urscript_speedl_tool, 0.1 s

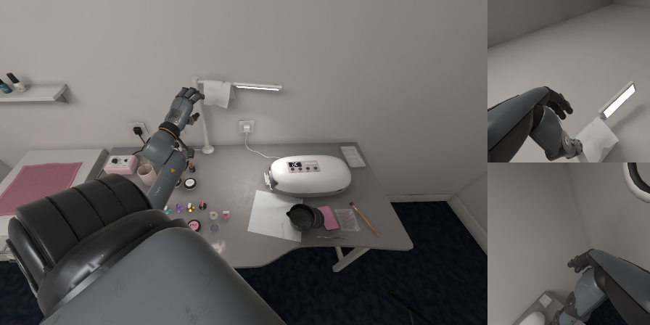R 604 270 98, -34 53 78, 90 -5 43, 96, tips 17 -13 122, 29 106 124, 6 107 125, -18 107 121. L -161 425 623, 27 40 87, -24 91 -34, 50, tips 17 -14 123, 27 -80 124, 6 -80 125, -16 -80 121. Camera 1603, 0 76 65, 100 0 0

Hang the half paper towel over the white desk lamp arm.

halt
